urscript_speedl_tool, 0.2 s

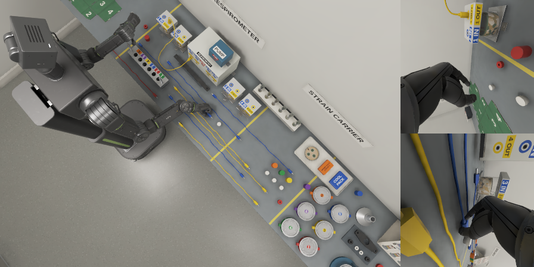R 54 1418 321, 52 67 -54, 72 0 69, 10, tips 12 24 105, 12 56 105, 5 37 62, -8 34 55, -18 33 50. L -409 1269 857, -50 67 55, -73 1 -68, 12, tips 12 -22 104, 13 -57 106, 6 -37 62, -8 -34 55, -18 -33 50. Base. Camera 1428, 0 99 14, 100 0 0

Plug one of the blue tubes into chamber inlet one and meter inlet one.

speedl(in_tool([0.000, 0.000, 0.000, 0.00, 0.00, 0.00]), a=5) # right
rq_move(244) # right
set_thumb([-0.001, 0.008, 0.001]) # right
set_index([0.004, -0.008, 0.001]) # right
set_middle([0.000, 0.000, 0.000]) # right
set_ring([0.000, 0.000, 0.000]) # right
set_little([0.000, 0.000, 0.000]) # right
speedl(in_tool([0.000, 0.000, 0.000, 0.00, 0.00, 0.00]), a=5) # left
rq_move(215) # left
set_thumb([0.000, 0.000, 0.000]) # left
set_index([0.000, 0.000, 0.000]) # left
set_middle([0.000, 0.000, 0.000]) # left
set_ring([0.000, 0.000, 0.000]) # left
set_little([0.000, 0.000, 0.000]) # left
set_base([0.000, 0.000, 0.00])
